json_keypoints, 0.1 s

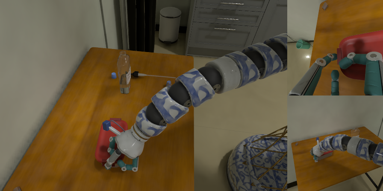R 903 440 64, 57 36 -74, -34 -72 -61, 9, tips 0 0 147, 16 9 109, -16 9 108. Camera 747 737 695, 11 -70 -71, -99 -16 0
{"arm": {"points": [835.1, 396.6, 153.3, 907.8, 450.3, 73.1, 898.0, 429.3, 55.4], "thumb": [0.0, 0.2, 146.8], "index": [16.3, 9.4, 108.7], "middle": [-16.2, 9.3, 108.1]}}

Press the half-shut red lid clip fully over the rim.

{"arm": {"points": [835.3, 398.3, 157.2, 908.2, 452.2, 77.2, 898.3, 431.0, 59.3], "thumb": [0.0, 0.0, 147.0], "index": [16.4, 9.4, 108.6], "middle": [-16.7, 9.6, 108.9]}}
